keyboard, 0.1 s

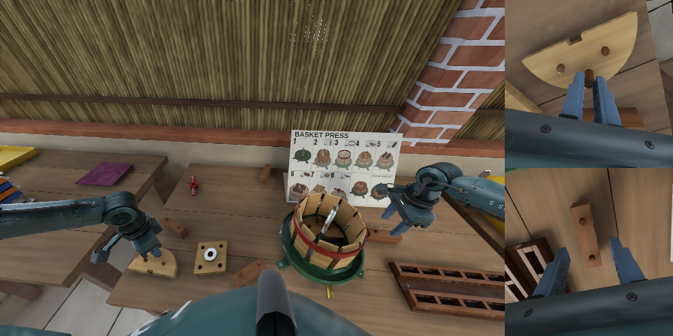R 441 482 296, -1 100 1, 12 -1 99, 50. L -296 523 232, 0 100 0, -73 0 69, 13. Base. Camera 576, 0 64 77, 100 0 0

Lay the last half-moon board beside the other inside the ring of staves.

L> d5 r10 e2 x12
